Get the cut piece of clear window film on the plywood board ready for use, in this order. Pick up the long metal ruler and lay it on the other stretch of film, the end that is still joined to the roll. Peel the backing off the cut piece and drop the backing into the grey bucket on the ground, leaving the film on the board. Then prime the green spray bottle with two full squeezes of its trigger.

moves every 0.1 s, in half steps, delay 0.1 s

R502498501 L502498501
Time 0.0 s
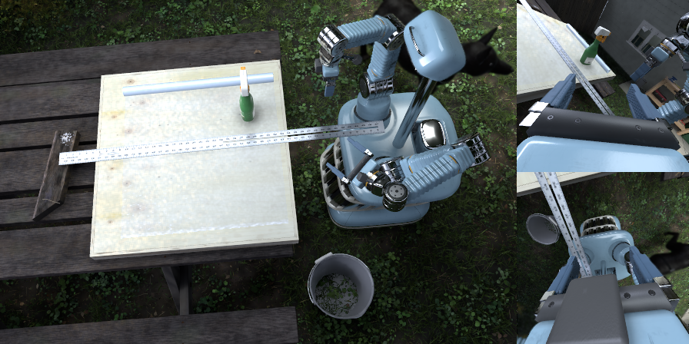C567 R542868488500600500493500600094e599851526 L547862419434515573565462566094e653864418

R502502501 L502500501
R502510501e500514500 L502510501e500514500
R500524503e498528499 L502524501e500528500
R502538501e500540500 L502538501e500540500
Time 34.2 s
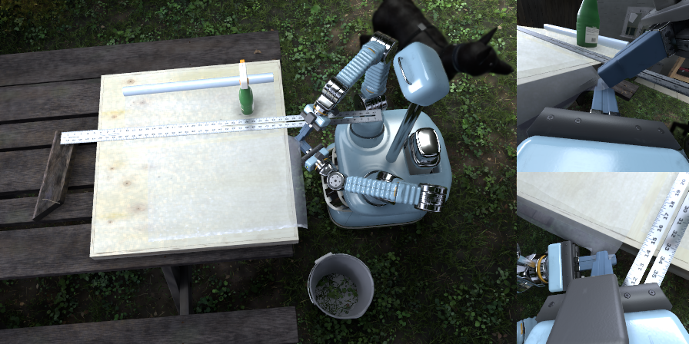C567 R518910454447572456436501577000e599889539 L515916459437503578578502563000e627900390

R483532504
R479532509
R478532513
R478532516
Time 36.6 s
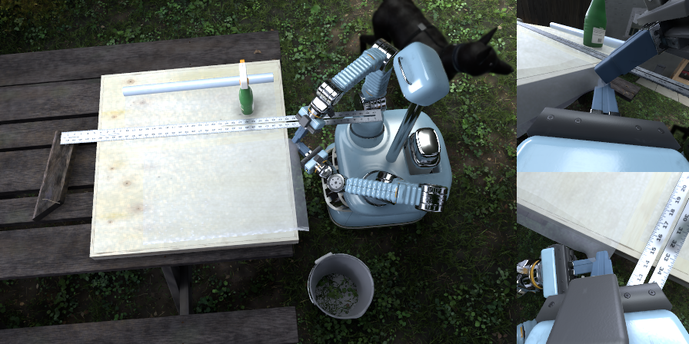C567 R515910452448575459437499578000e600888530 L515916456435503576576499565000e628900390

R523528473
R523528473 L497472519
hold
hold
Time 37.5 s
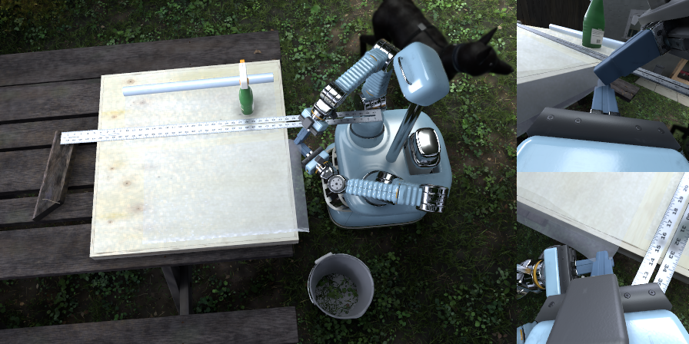C567 R516910450447575460438498578000e601888529 L515916455436502577577499564000e629900390

R523534470
R523534470
hold
hold
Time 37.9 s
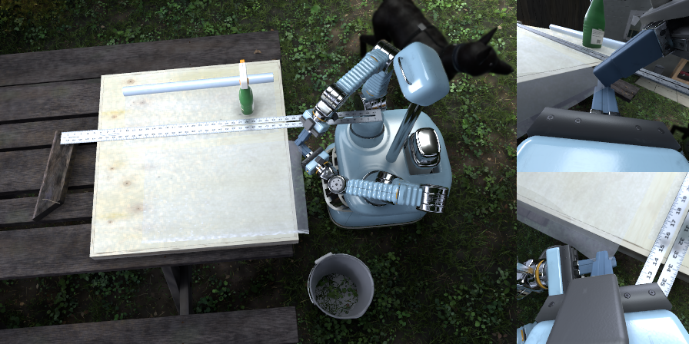C567 R517910449447574460438497578000e601888528 L515916455436501577577499564000e629900390

hold
R511532481 L495468522
R504528483 L495464522
R498522487 L495458522
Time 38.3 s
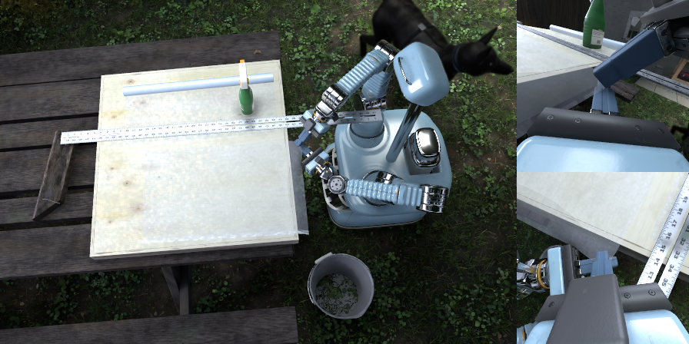C567 R517909449447575460437497578000e601888528 L515916455436501577577499564000e629900390

R492520491 L497454521
R487520491 L500454521
R484524491 L504458520
R481530489
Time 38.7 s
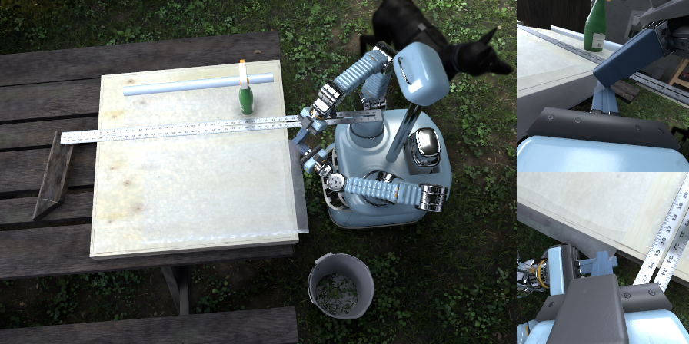C567 R515907449449576459436499577000e599889526 L513913456435502576576499565000e628900391

R479532487 L511466518
R478534486
R478534486
hold
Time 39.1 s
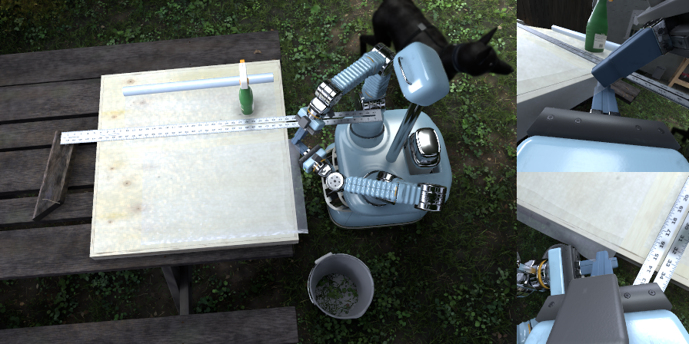C567 R514906449451576458436501577000e598889524 L512913455435503576576498565000e627899391

hold
hold
R487528494
R491520498
R499508504
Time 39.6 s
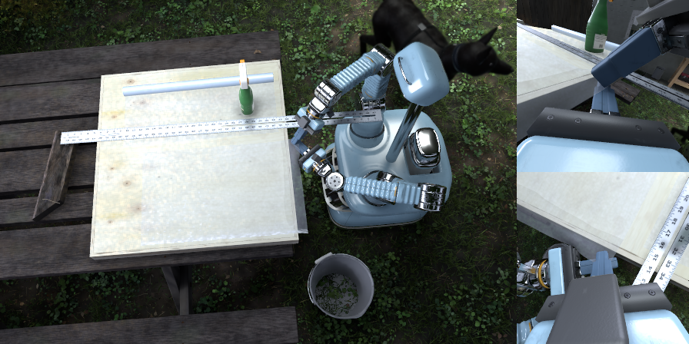C567 R514906449451577458436501576000e598889524 L512912456435502576576498565000e627899391

R503500508
R506490511
R507484514
R504480517
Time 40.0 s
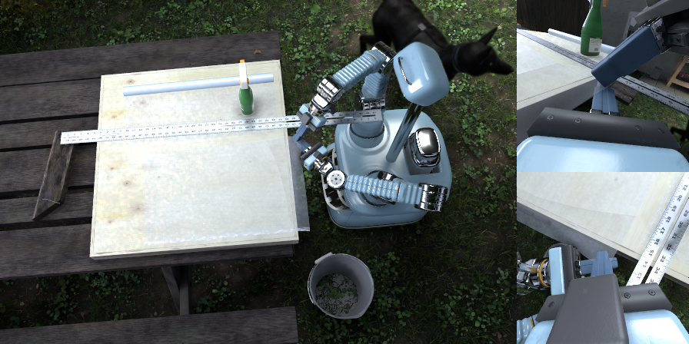C567 R516903451451577458436501577000e598889526 L514909458436501577577500564000e628900391

R503478515
hold
R502492504
hold
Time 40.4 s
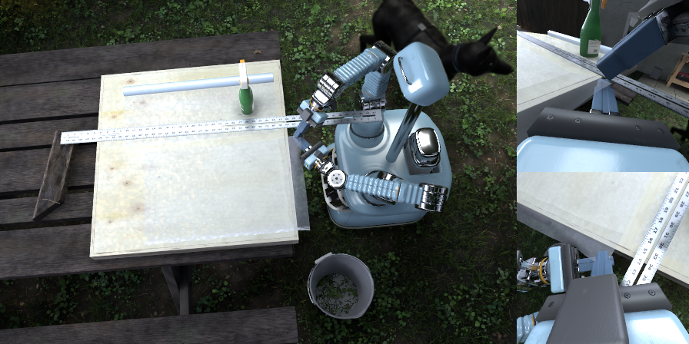C567 R516900453451577459436500577000e598889527 L514909458436500577577500564000e628900391

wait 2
R503498503 L503498503
R504500501 L506498505
R507502501 L508496507
R507506501 L506496505
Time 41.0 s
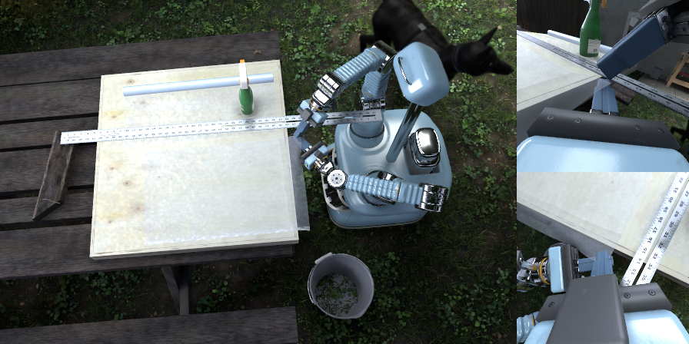C567 R516901453451577459436500577000e598889528 L515909458436501577577500564000e628900391

R504514501e509500505 L505496504
R503524500 L503498503
R503532500
R502538501
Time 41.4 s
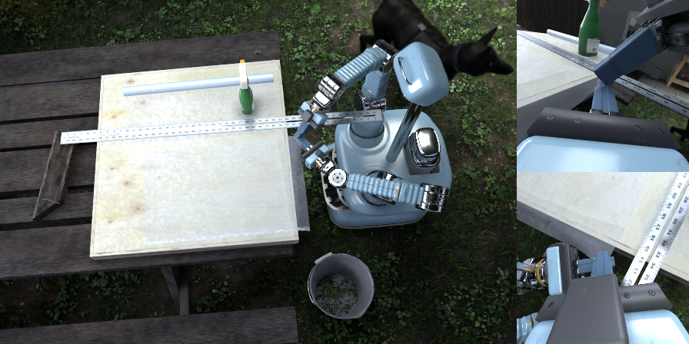C567 R517904453450576458436500577000e600888530 L515910459436501577577500564000e629900390

R498542499
R495542496
R492540491
R486538488
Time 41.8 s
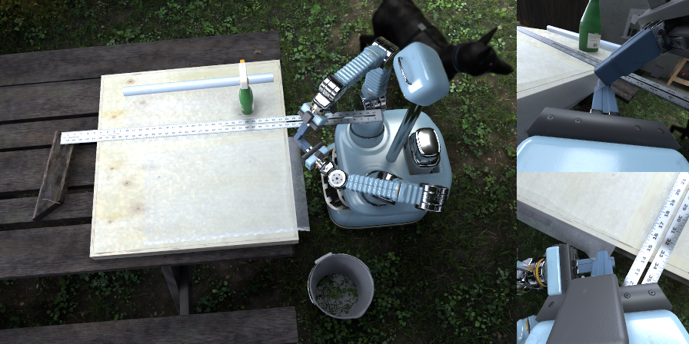C567 R516906453449575457436501577000e600888531 L515913458436503577577499564000e628900390

R482536484
R480534483
R479534482
R476534482
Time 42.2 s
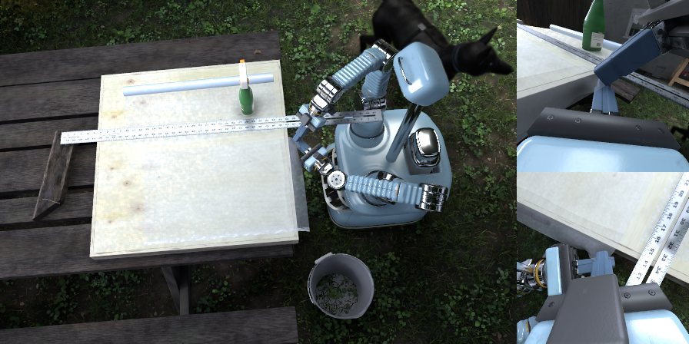C567 R515906451450576458436501577000e599889528 L514913457435503576576498565000e628900391

hold
hold
hold
hold
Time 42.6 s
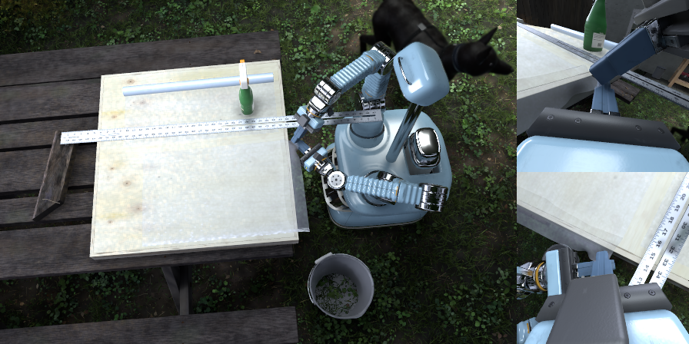C567 R514906450451576458436501577000e598889526 L514913457435503576576497565000e628900391

hold
hold
hold
R491526492
R493518496
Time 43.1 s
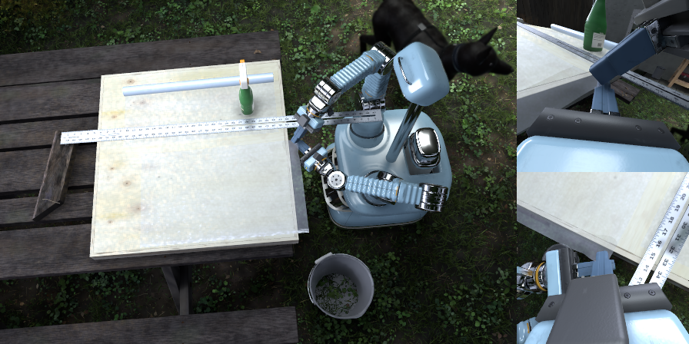C567 R514906451451576458436501577000e598889526 L514913457435503576576497565000e628900391

R497508500
R502498504
R506490508
R508484509
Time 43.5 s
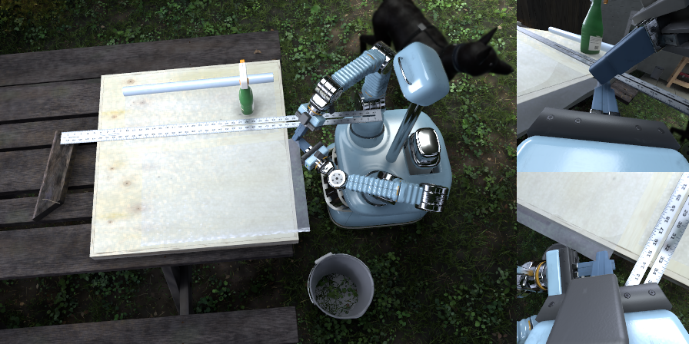C567 R515904452451577459436500577000e598889527 L515910458436501577577499564000e629900390

R508482509
R508482509
hold
hold
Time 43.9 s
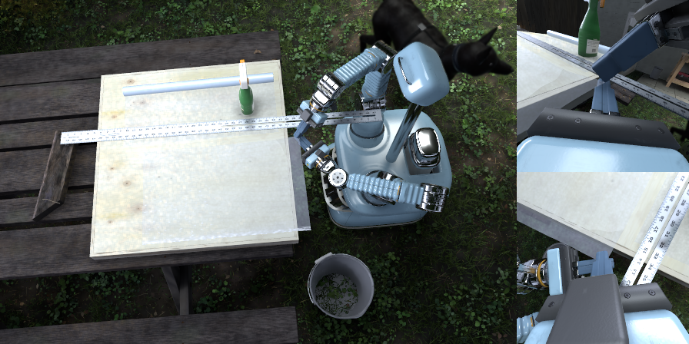C567 R516901453451577459436500577000e598889528 L515909459436500577577500564000e629900390

R503496500
hold
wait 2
L503506503
L503518503
